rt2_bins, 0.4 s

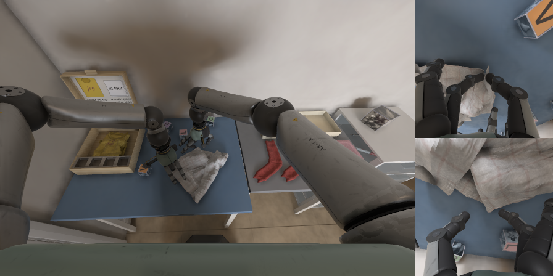R 605 35 880, 5 -1 -100, -30 95 -2, 54, tips 0 -36 145, 23 102 129, 0 35 147, -23 103 129. L 472 176 885, -1 1 -100, 79 61 0, 0, tips 0 12 144, 23 -78 145, 0 -6 145, -23 -89 140. Base. Head 0 52. Camera 132 2 1547, 61 0 -79, 0 -100 0

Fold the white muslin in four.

0 128 142 126 126 127 149 134 128 127 128 128 128 128 128 129 128 128 128 128 126 137 130 127 128 124 255 128 128 128 128 128 128 128 128 128 128 128 128 128 128 128 128 128
